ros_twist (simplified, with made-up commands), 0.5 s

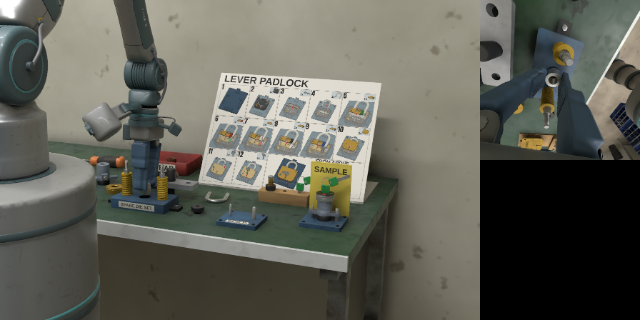R 488 86 54, -12 -2 -99, -97 -20 12, 24. Base. Camera -743 -943 518, 82 51 -25, 53 -85 1

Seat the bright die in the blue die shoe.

twist: {linear: {x: 0.000, y: -0.003, z: -0.001}, angular: {x: 0.00, y: 0.00, z: 0.00}}
gripper: {position: 0.015}
cmd_vel: {linear: {x: 0.000, y: 0.000}, angular: {z: 0.000}}
